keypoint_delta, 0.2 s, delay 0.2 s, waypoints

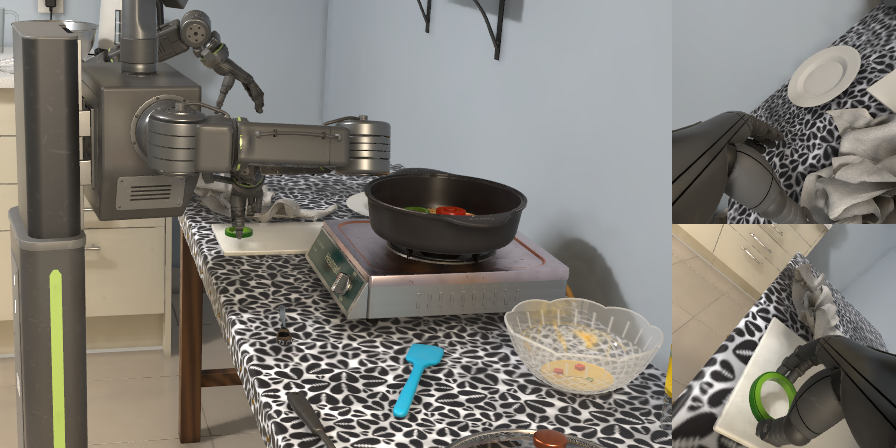R -161 636 2042, 0 100 0, -12 0 99, 46, tips 13 10 105, 20 69 106, 5 70 105, -8 34 52, -18 33 47. L -194 457 2362, 0 100 0, -93 0 -37, 81, tips 13 10 103, 18 -89 104, 3 -90 105, -11 -90 102, -24 -88 86. Base. Camera 682, 1 29 96, 100 -5 0

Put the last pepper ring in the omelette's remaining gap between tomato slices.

R500470500500499512502500484t500508499i500496499m500497499r500500498l500501498 L500500500501500500501500500 B500500500
